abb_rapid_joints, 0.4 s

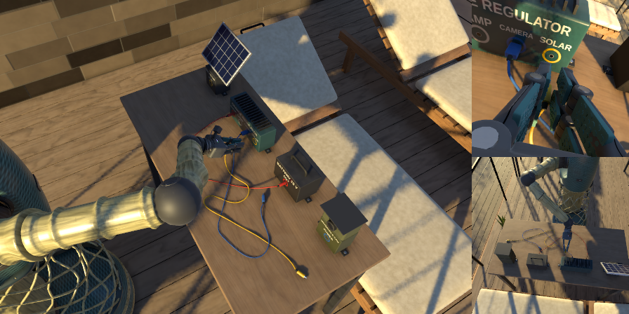R joints 109 27 46 105 25 57 117, 901 -93 71, 86 -2 -51, -2 -100 0, 11. Torso joints 646. Base. Camera 411 -889 1277, 31 50 -81, 86 -51 1
MoveAbsJ [109.2,26.8,45.9,105.4,25.3,56.8,117.4], vmax, fine, tool0;
g_MoveTo 11.1;
Set_torso [645.8];
Set_base [0.0,0.0,0.0];

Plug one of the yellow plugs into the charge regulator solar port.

MoveAbsJ [104.7,25.8,46.6,101.1,13.2,60.7,122.8], vmax, fine, tool0;
g_MoveTo 0.1;
Set_base [0.2,0.0,0.0];
